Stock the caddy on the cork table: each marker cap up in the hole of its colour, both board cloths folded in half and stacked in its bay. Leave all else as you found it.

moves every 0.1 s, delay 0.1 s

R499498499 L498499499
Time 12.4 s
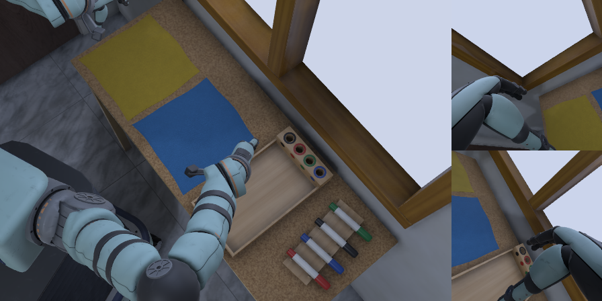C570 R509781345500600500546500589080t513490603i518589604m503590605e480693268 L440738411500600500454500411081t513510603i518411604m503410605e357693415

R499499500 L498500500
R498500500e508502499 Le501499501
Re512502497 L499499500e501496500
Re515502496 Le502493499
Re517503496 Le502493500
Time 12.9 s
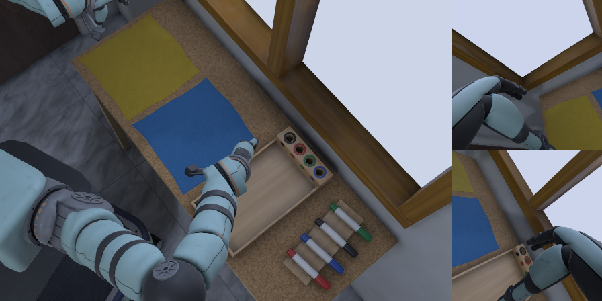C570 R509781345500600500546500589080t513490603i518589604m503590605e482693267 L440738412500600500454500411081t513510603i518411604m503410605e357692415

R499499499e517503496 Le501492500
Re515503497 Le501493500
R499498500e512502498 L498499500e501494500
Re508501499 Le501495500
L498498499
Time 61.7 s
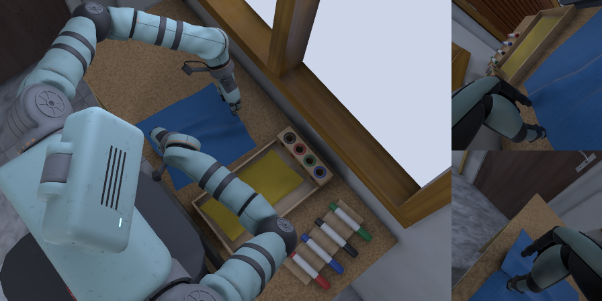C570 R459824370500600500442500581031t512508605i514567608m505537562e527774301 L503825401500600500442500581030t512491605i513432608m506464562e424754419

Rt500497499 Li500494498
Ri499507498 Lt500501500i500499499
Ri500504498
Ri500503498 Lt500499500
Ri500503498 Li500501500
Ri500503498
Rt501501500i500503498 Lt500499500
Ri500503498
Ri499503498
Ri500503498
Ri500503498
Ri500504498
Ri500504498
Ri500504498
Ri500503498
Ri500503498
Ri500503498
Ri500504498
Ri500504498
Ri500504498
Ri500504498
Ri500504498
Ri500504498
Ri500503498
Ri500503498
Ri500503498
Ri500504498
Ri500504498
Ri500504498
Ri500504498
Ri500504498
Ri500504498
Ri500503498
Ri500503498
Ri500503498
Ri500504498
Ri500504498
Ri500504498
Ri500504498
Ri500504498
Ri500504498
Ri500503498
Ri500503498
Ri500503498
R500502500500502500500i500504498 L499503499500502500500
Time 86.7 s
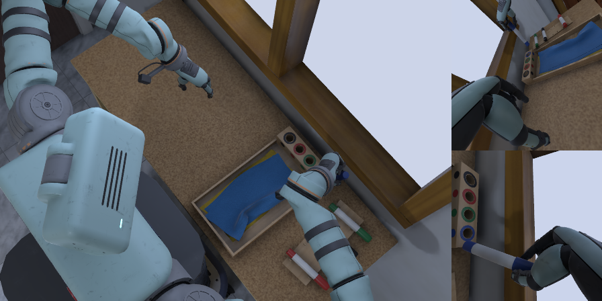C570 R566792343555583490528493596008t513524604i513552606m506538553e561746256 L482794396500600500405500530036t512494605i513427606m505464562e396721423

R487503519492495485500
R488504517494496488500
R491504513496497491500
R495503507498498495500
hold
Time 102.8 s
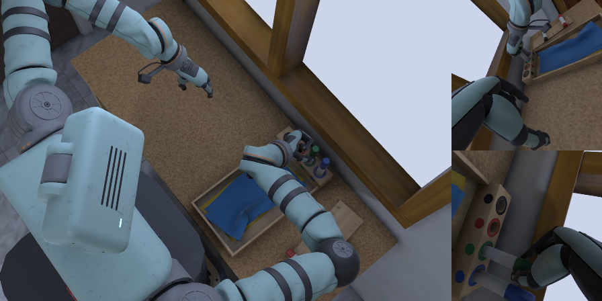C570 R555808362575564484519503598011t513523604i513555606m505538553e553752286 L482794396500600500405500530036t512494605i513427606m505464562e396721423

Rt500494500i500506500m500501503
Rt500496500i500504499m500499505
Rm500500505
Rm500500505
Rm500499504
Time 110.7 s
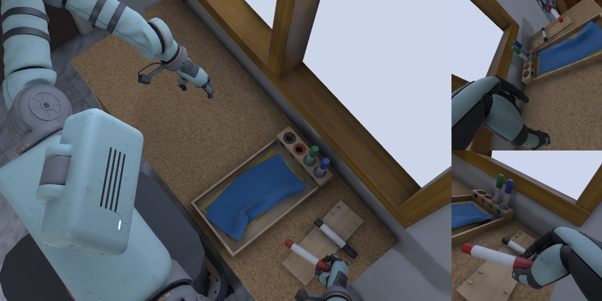C570 R558813294474592529561493579007t513526604i514554605m505538553e544729207 L482794396500600500405500530036t512494605i513427606m505464562e396721423

R494476529492495484500
R493478531492495484500
R494479533492495484500
R493481535492495485500
R492483536492495485500t502510497i500491497
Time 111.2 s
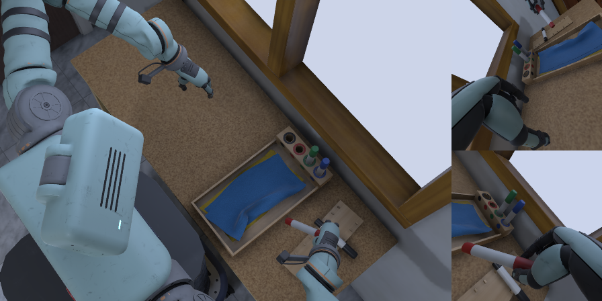C570 R556801311500599513551489585007t513526604i514554605m505538553e549734214 L483794396500600500405500530036t512494605i513427606m505464562e396721423

R492485538492495484500e520522544
R492486539492495484500
R492488539492495484500
R492489539492495484500
R492491539492495484500
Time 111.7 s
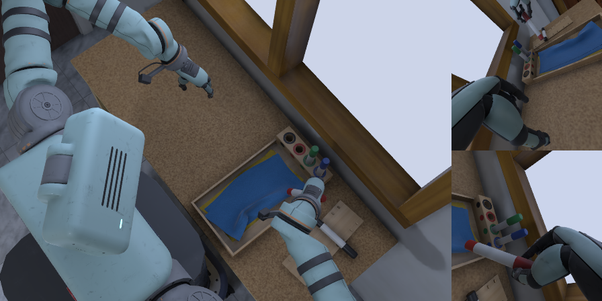C570 R553794332529596500538489592007t514526604i513554605m505538553e558746239 L483794396500600500405500530036t512494605i513427606m505464562e396721423

R492494539492495484500
R492496539492496484500
R492497538492496484500e493505554
R492499536492495484500e491502550
R493501533493495485500
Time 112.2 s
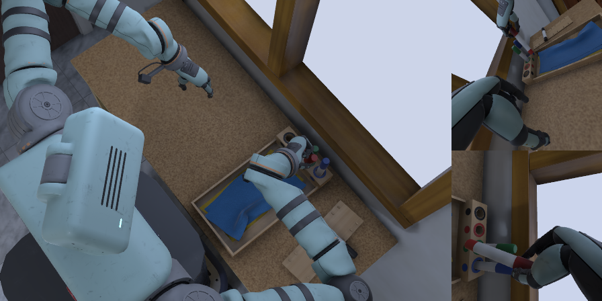C570 R549792354557582489527494596007t514526604i513554605m505538553e558752270 L482794396500600500405500530036t512494605i513427606m505464562e396721423

R494503529493495486500
R496503525494495487500
R499504520496497491500
R501503515498498495500
R502501507
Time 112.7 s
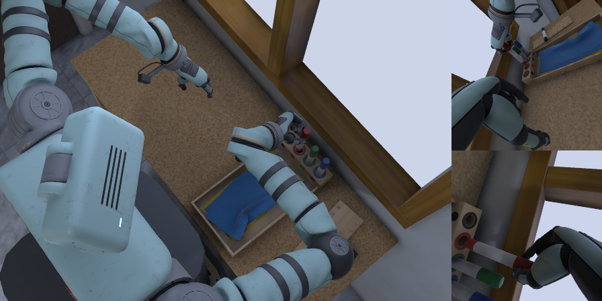C570 R548794369574565485520500598007t514526604i513554605m505538553e551753289 L482794396500600500405500530036t512494605i513427606m505464562e396721423

hold
R500499498
R499499498500500500500
Rt500509498
hold
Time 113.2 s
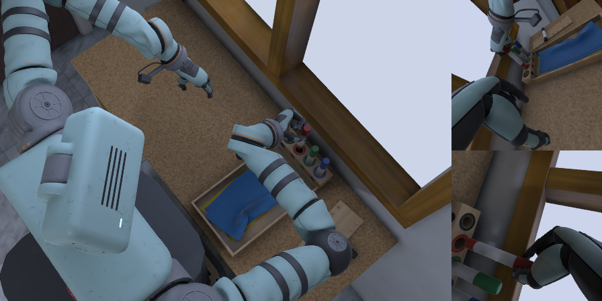C570 R548794370575564486519500598007t514526604i513554605m505538553e550753291 L482794396500600500405500530036t512494605i513427606m505464562e396721423

hold
hold
R501498498
R501498497
hold
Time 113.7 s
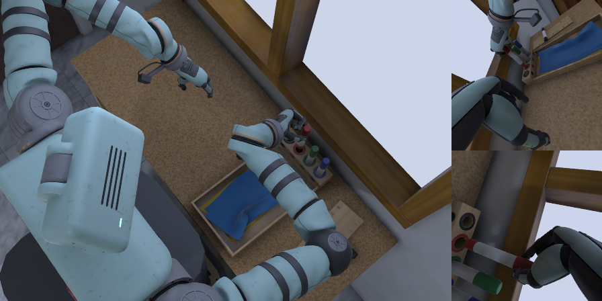C570 R548794370575564486519500598007t513526604i513554605m505538553e550753291 L482794396500600500405500530036t512494605i513427606m505464562e396721423

hold
hold
R499501499498500500500
R499504499497500500500
R500505499498500500500
R500505498
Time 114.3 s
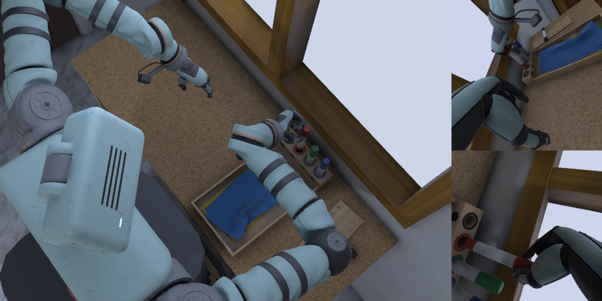C570 R548795370575564484519502598007t513526604i513554605m505538553e550754292 L482794396500600500405500530036t512494605i513427606m505464562e396721423

R500505498
R500507499
R500510499e498501502
R499513498
R499514499
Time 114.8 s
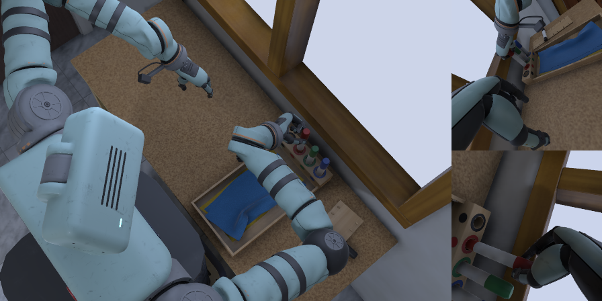C570 R548800370575564483519503598007t513526604i513554605m505538553e549755292 L482794396500600500405500530036t512494605i513427606m505464562e396721423

R500513499t500510497
R500510498
R500507498
R500504499
hold
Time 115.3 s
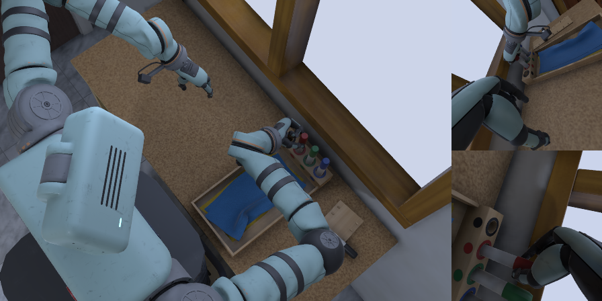C570 R548807369575564483519503598007t513526604i513554605m505538553e547758292 L482794396500600500405500530036t512494605i513427606m505464562e396721423

hold
Rt500507498i501493498
Rt500502499i500498499
Rt500499500i500501500
Rt500499500i500501500
Rt500498500i500502500
Rt500498500i500502500
Rt500496500i500504500
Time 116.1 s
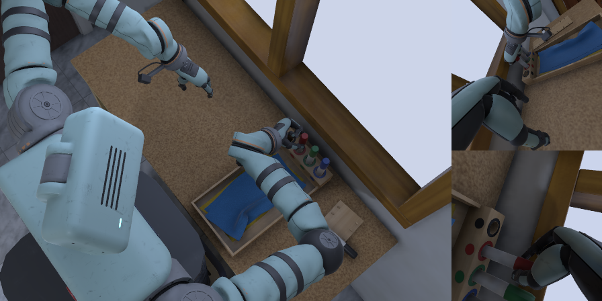C570 R548808370575564484519503598010t512524604i513557605m505538553e547758292 L482794396500600500405500530036t512494605i513427606m505464562e396721423

Rt500494500m500499502
Rm500499506
Rm500498506
R498498498m500499506
R492494496t501499500m500500504
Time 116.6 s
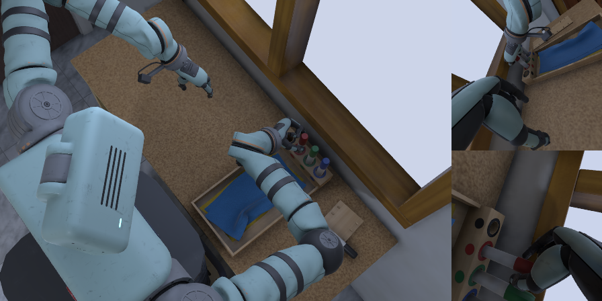C570 R548808370575564484519503598017t512518604i512560605m505536558e547758292 L482794396500600500405500530036t512494605i513427606m505464562e396721423

R485489494t501499500i500501500m500501503
R480485489501501502500e500503498
R478484484503502505500t500499500i500502500e501504494
R480485480505503509500t500499500m500500501
R484487476507505513500t500498500
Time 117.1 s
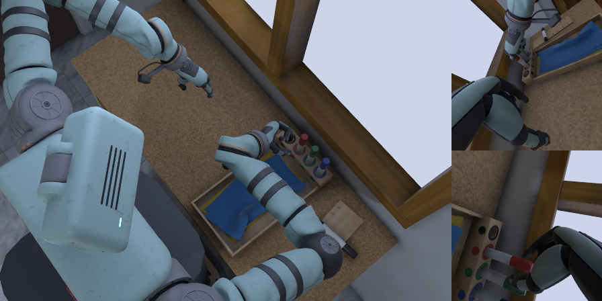C570 R539802364571569485520501598019t513517604i513562605m505537562e547760290 L482794396500600500405500530036t512494605i513427606m505464562e396721423

R488489472508506515500
R492491470508506516500i500501500
R496493468508505516500e510501464
R500495466509505515500t500499500e512497459
R504497464509506515500
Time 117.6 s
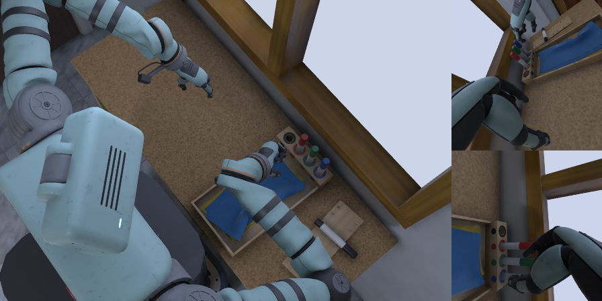C570 R533798349547588491530494595021t513516604i513563605m505536562e551764274 L482794396500600500405500530036t512494605i513427606m505464562e396721423

R508499463508506516500
R512501462508505516500
R515504462508505515500
R519505462508506516500
R522506463508506516500
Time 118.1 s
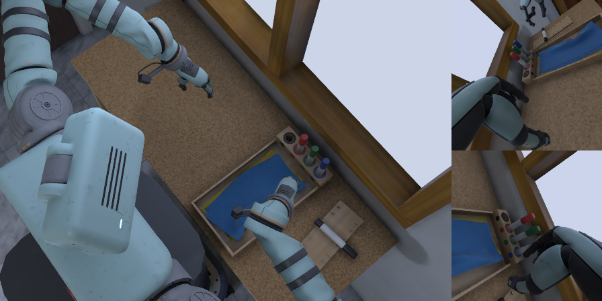C570 R539799329518598503543490590022t513515604i513563605m505536562e555758243 L482794396500600500405500530036t512494605i513427606m505464562e396721423

R524508465509505515500e489465446
R527510467509505515500
R529512469509505516500
R530513472509505516500
R532514474508505516500
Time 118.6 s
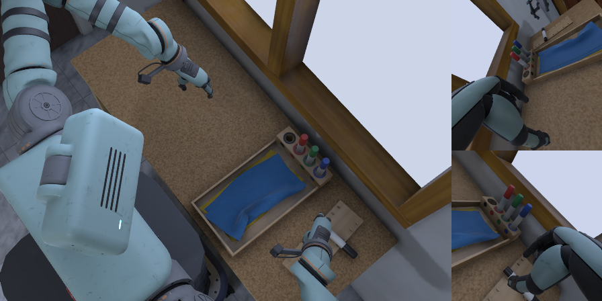C570 R553805311489598518555491583022t513515604i513563605m505536562e549740216 L482794396500600500405500530036t512494605i513427606m505464562e396721423

R531515478508505516500
R525511486507504512500
R516508494506503509500e511484514
R512507496505503507500e518478525
R514507496504503506500e521471536
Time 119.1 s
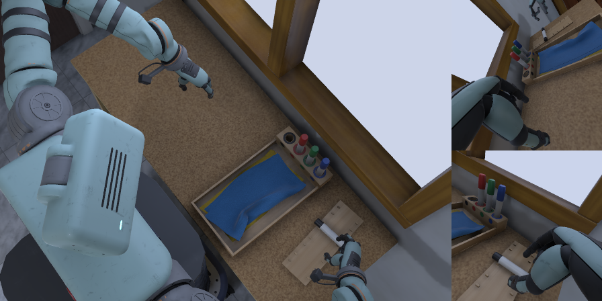C570 R566812304468589532562494578022t513515604i513563605m505536562e550730215 L483794396500600500405500530036t512494605i513427606m505464562e396721423

R519509494504504508500e521477542
R525514494506505511500
R525516497506503512500
R520516502504502509500e509518525
R512511504502502505500e504516513
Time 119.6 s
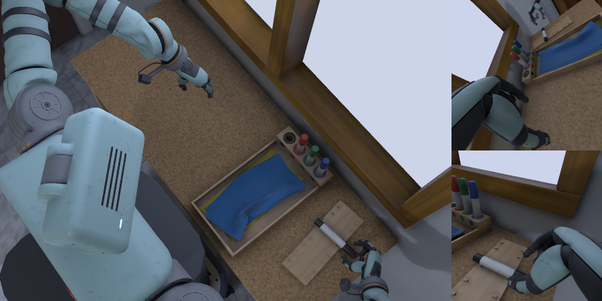C570 R578819302455578543568498573022t513515604i513563605m505536562e560723235 L483794396500600500405500530036t512494605i513427606m505464562e396721423

R504505502
hold
hold
hold
hold
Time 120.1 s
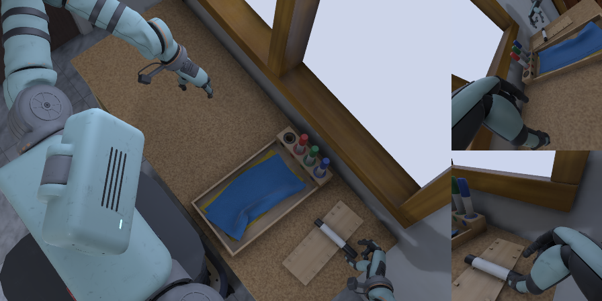C570 R580822304454577545569500572022t513515604i513563605m505536562e561727238 L482794396500600500405500530036t512494605i513427606m505464562e396721423

hold
R498498501
R498498501
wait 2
R497507502
R495514504
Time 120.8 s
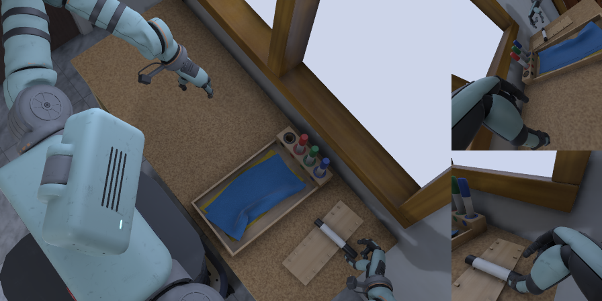C570 R580822304454577545569500572022t513515604i513563605m505536562e561727238 L482794396500600500405500530036t512494605i513427606m505464562e396721423

R495516504
R497516503
R498514501
R498510500
R499504500
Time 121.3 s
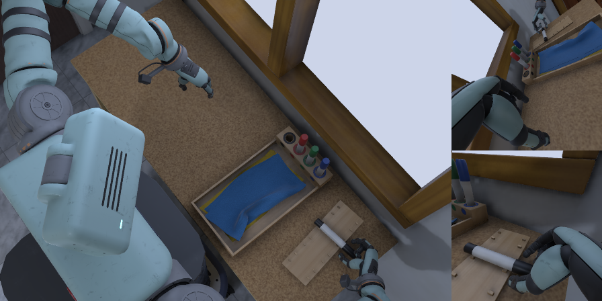C570 R578831306454577545569500572022t513515604i513563605m505536562e561735241 L483794396500600500405500530036t512494605i513427606m505464562e396721423

R498501500
hold
Rt500503500i500498500
Rt500505500i500496500
hold
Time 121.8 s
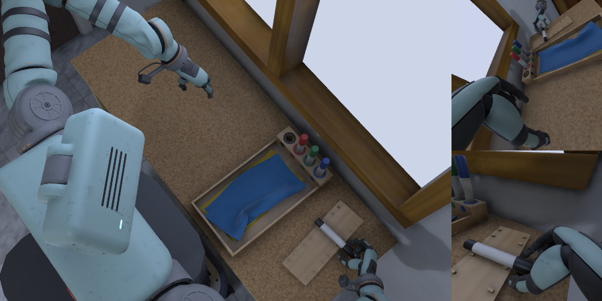C570 R578833306454577545569500572020t513516604i513562605m505536562e561737241 L483794396500600500405500530036t512494605i513427606m505464562e396721423

Rt500504500i500497500
Rt500503500i500496500
Rt500503500
Rt500503500i500497500
Rt500504500i500497500
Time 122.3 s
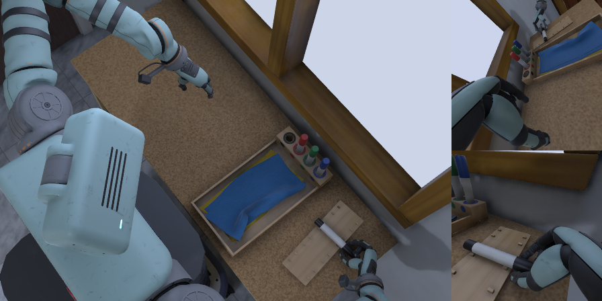C570 R578832306454577545569500572012t513522604i513557605m505536562e561737241 L483794396500600500405500530036t512494605i513427606m505464562e396721423

Ri500497500
Rt500503500i500496500
Rt500501500i500498500
Rt500503499i501498499
Rt500507498i501494498m500500498
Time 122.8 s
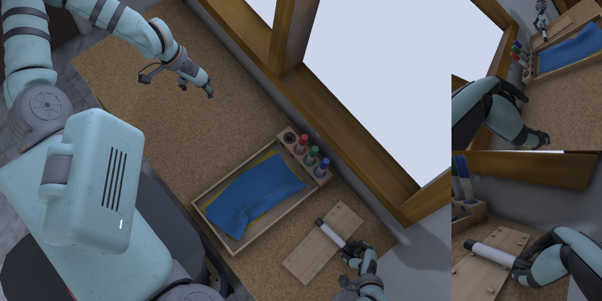C570 R578832306454577545569500572008t513524605i513555605m506536562e561737241 L483794396500600500405500530036t512494605i513427606m505464562e396721423

Rt501510497i502491497m500500497
Ri501491498
Rm500500497
Rm500500497
hold
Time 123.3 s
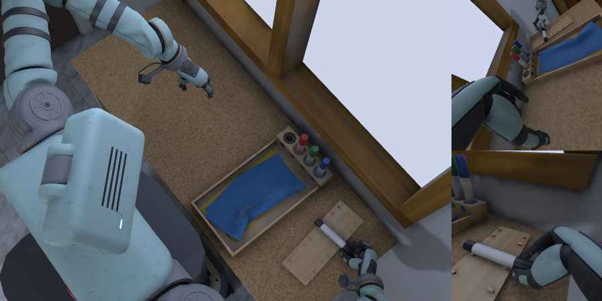C570 R578833306454577545569500572006t513526604i513554605m506536559e561737241 L483794396500600500405500530036t512494605i513427606m505464562e396721423

Rm500500497
R499497499
R499490499
R498483500m500500498
R496476501498499496500
R493471504495497491500
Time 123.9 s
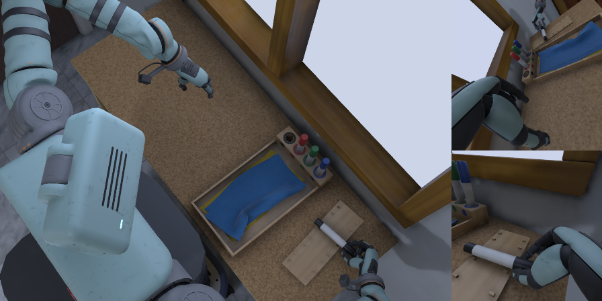C570 R578829306454577545569500572006t513526604i513554605m506537555e561734240 L483794396500600500405500530036t512494605i513427606m505464562e396721423

R490470508493496487500m500501499
R488472512493495486500
R487477513494495488500
R489481511495496490500
R491483509495497491500
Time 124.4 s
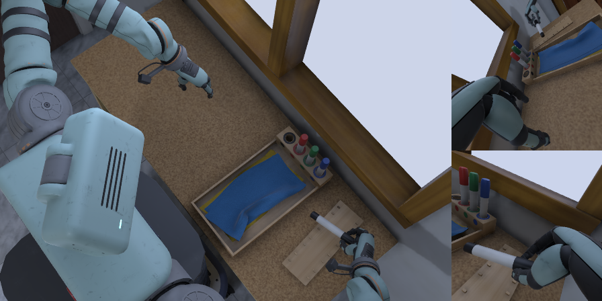C570 R574815310470590532563494577007t513526604i513554605m506537553e557728227 L482794396500600500405500530036t512494605i513427606m505464562e396721423

R490481513495497489500
R485478520494496487500
R482477524492495485500
R480478527492495484500
R479479529492495484500
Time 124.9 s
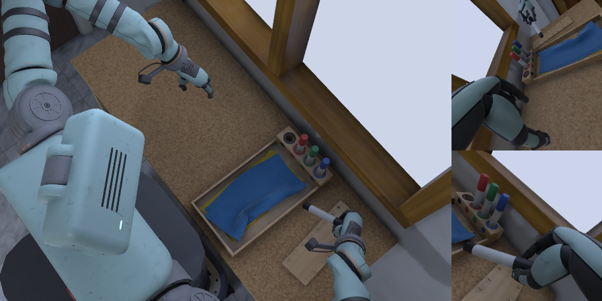C570 R567806318489598519555490583007t513526604i513554605m506538553e554736223 L483794396500600500405500530036t512494605i513427606m505464562e396721423

R479481529492495484500
R479484530492495484500
R478485532492495484500
R478487533492495484500
R479489533491495485500
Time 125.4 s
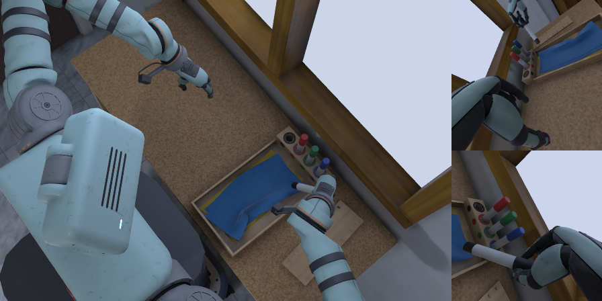C570 R557796335518598505543488589007t513526604i513554605m506538553e560744241 L483794396500600500405500530036t512494605i513427606m505464562e396721423

R480491534491495484500
R481493534492495484500
R481494534492495484500
R483495534492495484500
R485498534492495484500
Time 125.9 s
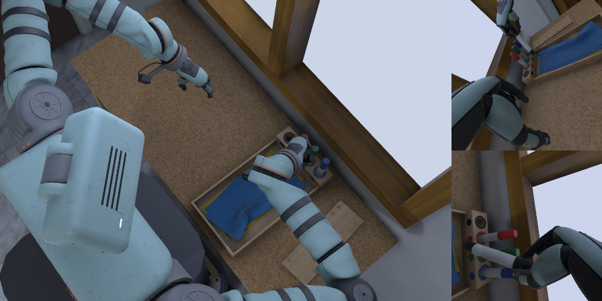C570 R547792354547588493531491595007t513526604i513554605m506538553e558750272 L482794396500600500405500530036t512494605i513427606m505464562e396721423

R487501533492495484500
R490502531493495485500e482498541
R493503527494496487500e483496535
R497503522495497490500
R502504517497497494500
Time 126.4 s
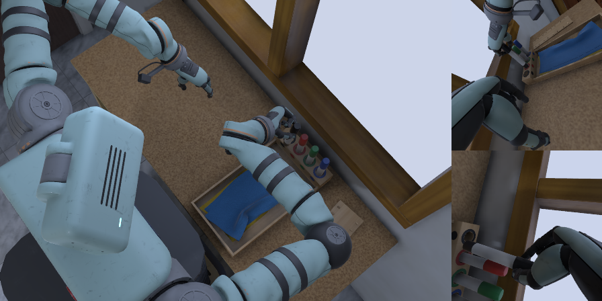C570 R541793372571569486521498598007t513526604i513554605m506538553e549750296 L482794396500600500405500530036t512494605i513427606m505464562e396721423

R504502511499498497500
hold
hold
hold
hold
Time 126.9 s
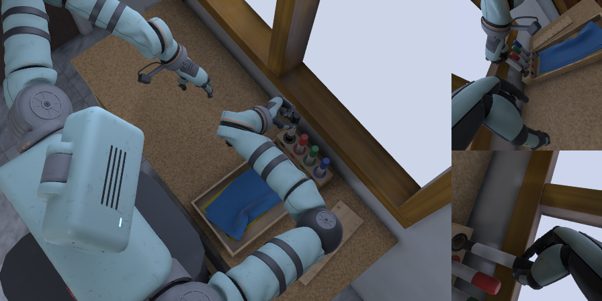C570 R542794378575564486519500598007t513526604i513554605m506538553e546750301 L482794396500600500405500530036t512494605i513427606m505464562e396721423

hold
R500499498
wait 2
R500503498
R500508497
R499509497
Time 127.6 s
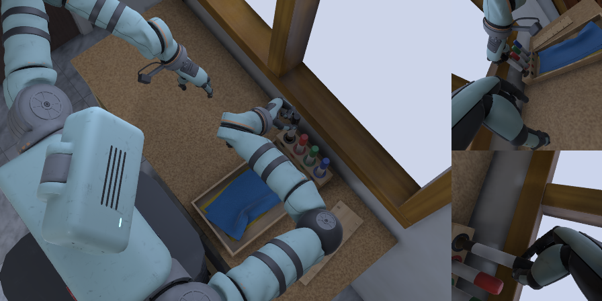C570 R542796377575564486519500598007t513526604i513554605m506538553e546750300 L482794396500600500405500530036t512494605i513427606m505464562e396721423

R499509498
R500510499
R500512499
R500514499
R500514498
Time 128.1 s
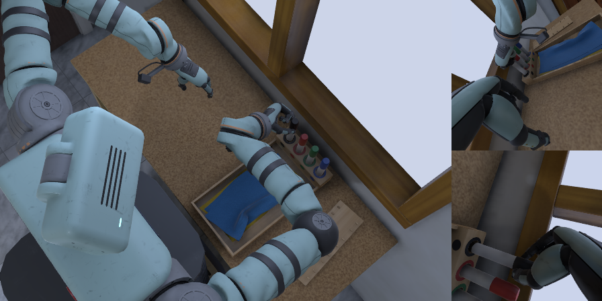C570 R542802377575564486519500598007t513526604i513554605m506538553e544754300 L482794396500600500405500530036t512494605i513427606m505464562e396721423

R499511498e497502502
R499507499
R500503499
hold
hold
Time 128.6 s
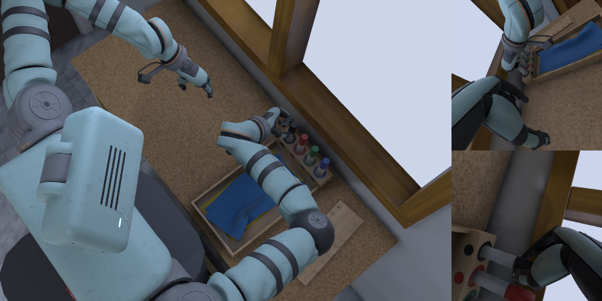C570 R542808377575564486519500598007t513526604i513554605m506538553e543755301 L482794396500600500405500530036t512494605i513427606m505464562e396721423

hold
Rt501504499i501495499
Rt501500500i500499500
Rt500499500i500501500
Rt500498500i500502500
Rt500498500i500502500
Rt500497500i500503500
Rt500496500i500503500m500500501
Rt500496500i500503500m500499505
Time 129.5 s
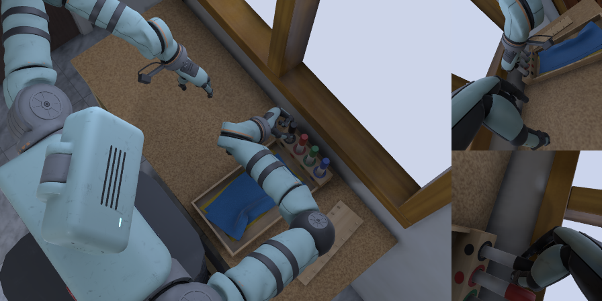C570 R542808377575564486519500598012t513523604i513557605m506538553e543755300 L482794396500600500405500530036t512494605i513427606m505464562e396721423

Rt500497500m500499506
Rt500498500m500499506
R496495499i500501500m500500505
R490489500
R483483500
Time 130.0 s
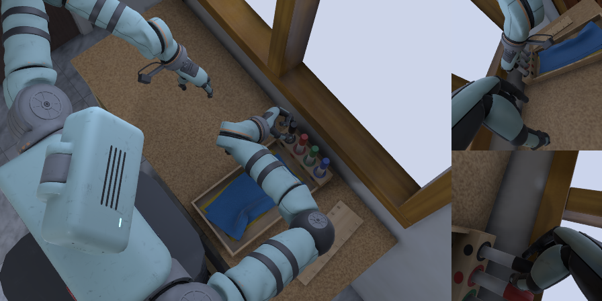C570 R541806377575564486519500598016t513519604i513560605m506536561e543755301 L482794396500600500405500530036t512494605i513427606m505464562e396721423

R478478498
R473476495
R468476491e491506507
R468478488t500499500e490510506
R470481486e488514503
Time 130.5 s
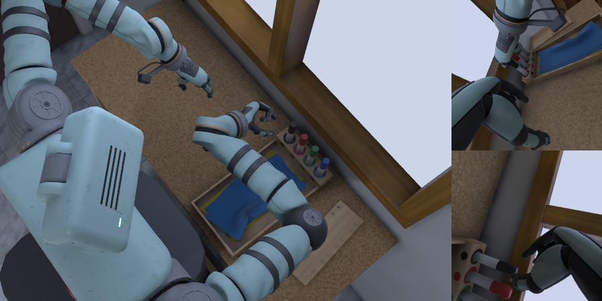C570 R527795375575565486518500598017t513519604i513561605m506536562e540757303 L482794396500600500405500530036t512494605i513427606m505464562e396721423

R474484485e487517501
R478488486500501499500e486518500
R485492489
hold
R498499498
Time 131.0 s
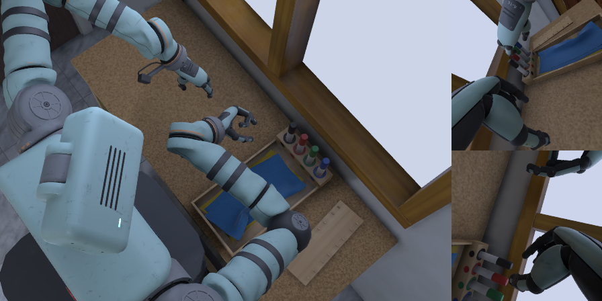C570 R515789369575564486519500598018t513518604i513561605m506536562e533766303 L482794396500600500405500530036t512494605i513427606m505464562e396721423

hold
hold
hold
hold
hold
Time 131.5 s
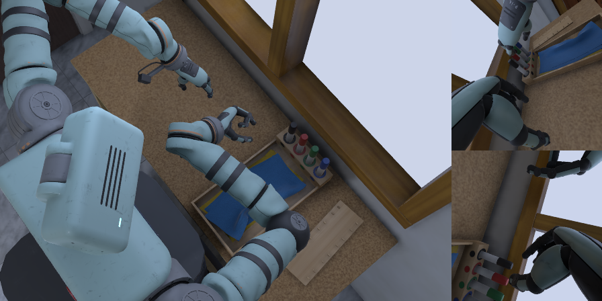C570 R515789369575564485519500598018t513518604i513561605m506536562e533767303 L482794396500600500405500530036t512494605i513427606m505464562e396721423

hold
hold
hold
hold
hold
